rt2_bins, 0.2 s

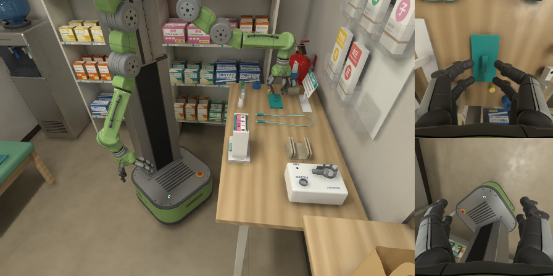R 160 -271 605, 17 23 -96, -58 -76 -29, 126, tips 18 -74 147, 18 74 147, -18 74 147, -18 -74 147. L 392 494 833, 0 0 -100, -76 -65 0, 35, tips 19 25 147, 18 -25 147, -18 -25 147, -18 26 147. Base. Camera 982 -546 1508, -56 50 -66, 69 73 -3

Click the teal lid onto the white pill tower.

0 128 128 128 128 128 128 0 128 128 128 128 128 128 128 128 128 128 128 128 128 128 108 128 128 128 204 128 128 128 128 128 128 128 128 128 128 128 128 128 128 128
